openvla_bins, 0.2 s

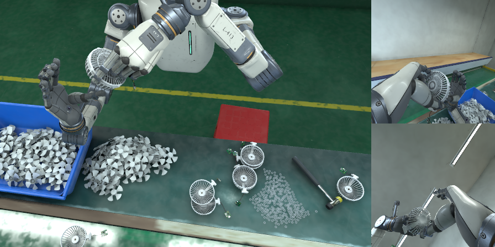R -242 -99 616, 74 -36 -57, -67 -46 -58, 96, tips 15 -13 123, 21 106 124, 3 106 125, -13 107 122, -28 105 102. L -163 -116 568, -72 38 58, 26 -63 73, 56, tips 15 2 125, 15 -93 126, 6 -45 63, -10 -43 56, -22 -42 51. Camera 1006, -5 -51 -86

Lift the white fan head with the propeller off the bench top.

128 128 128 128 128 128 255 128 128 128 128 128 128 128 128 128 128 128 128 128 128 128 114 123 130 128 128 128 108 126 128 127 128 128 128 128 128 128 128 128 128 128 128 128
